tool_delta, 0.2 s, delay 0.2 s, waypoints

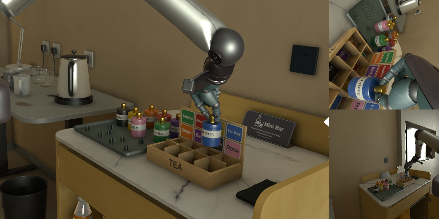R 132 263 957, 39 87 30, -60 0 80, 5, tips 15 31 124, 16 58 125, 6 44 68, -10 40 61, -20 38 55. Base. Camera 417, 1 25 97, 100 -5 0

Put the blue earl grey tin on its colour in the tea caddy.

R498455517500500500495t502515496i502487495m500500500r500500501l500500500 B500500500
